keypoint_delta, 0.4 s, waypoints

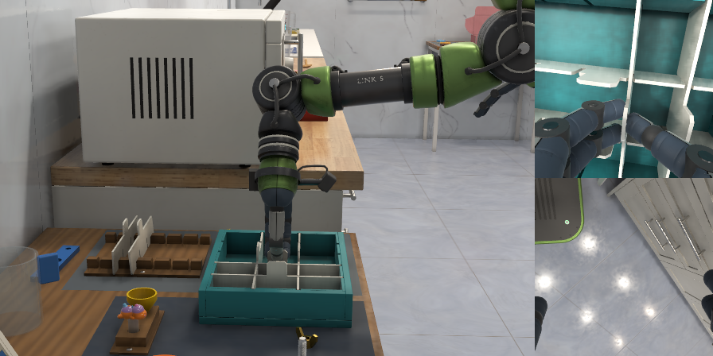R 496 279 1481, -28 94 19, -77 -34 54, 126, tips 0 -75 146, 12 74 147, -12 74 147. L 17 399 1076, 0 99 11, -5 11 -99, 0, tips 0 8 144, 12 -6 146, -12 -6 146. Base. Camera 470, 0 25 97, 100 -1 0

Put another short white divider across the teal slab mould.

R500500500i500500500m500500500 L500495500500500496501499505t500503500i500497500m500497500 B500500500
